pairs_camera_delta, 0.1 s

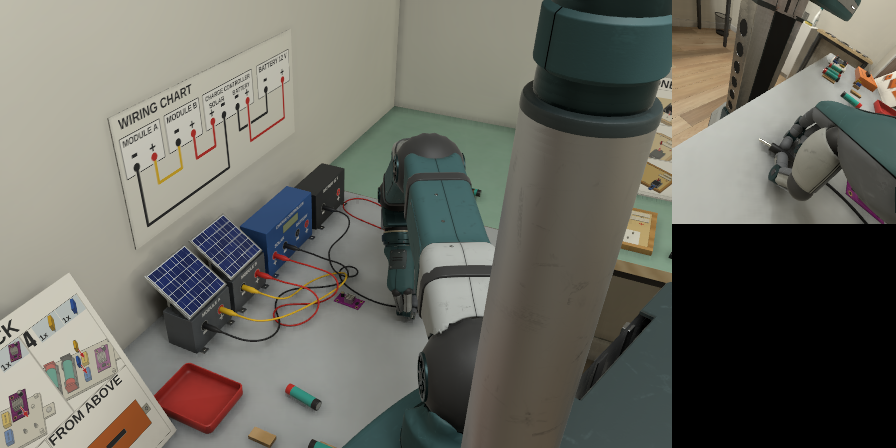R 152 176 1225, 25 85 46, -31 52 -80, 0, tips 18 35 106, 19 55 107, 6 44 70. Base. Camera 811, 0 -84 -54

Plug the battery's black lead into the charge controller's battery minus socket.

position x=+0 y=-2 z=-1 thumb thumb_x=+1 thumb_y=+12 thumb_z=-6 index index_x=+2 index_y=-12 index_z=-7 middle middle_x=+0 middle_y=+0 middle_z=-3
